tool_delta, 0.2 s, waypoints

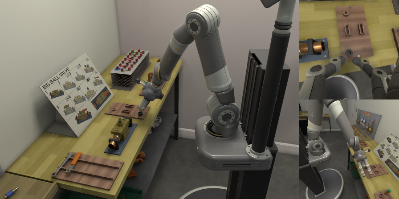R -67 859 1347, -38 88 28, 48 -7 88, 18, tips 0 -22 176, 30 124 157, 0 19 178, -30 121 160. Base. Camera 932, -2 52 85, 100 4 0

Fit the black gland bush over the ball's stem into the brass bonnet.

R500500502500500500502t500498500i500499500m500502500r500504497 B500500500
